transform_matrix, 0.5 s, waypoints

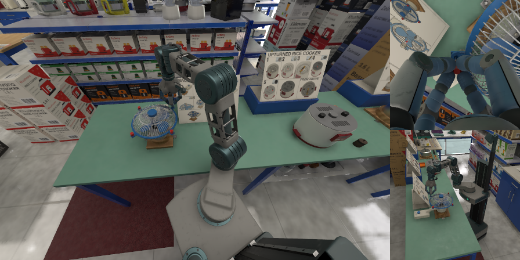R 596 -38 1071, 10 -1 -99, 39 92 3, 10, tips 0 -12 157, 15 0 157, 0 17 157, -13 0 157. Base. Head -28 51. Camera 7 127 1551, 56 -30 -78, -47 -88 0
matrix: -0.913 0.394 0.103 0.596 0.396 0.918 -0.008 -0.038 -0.098 0.034 -0.995 1.071; gripper: 0.010; thumb: 0.000 -0.012 0.157; index: 0.015 0.000 0.157; middle: 0.000 0.017 0.157; ring: -0.013 0.000 0.157
base: 0.000 0.000 0.000
head: -0.490 0.889

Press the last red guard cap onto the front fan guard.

matrix: -0.913 0.394 0.104 0.597 0.396 0.918 -0.007 -0.038 -0.098 0.034 -0.995 1.066; gripper: 0.000; thumb: 0.000 -0.005 0.154; index: 0.004 0.001 0.151; middle: -0.002 0.003 0.150; ring: 0.001 0.001 0.150
head: -0.488 0.889
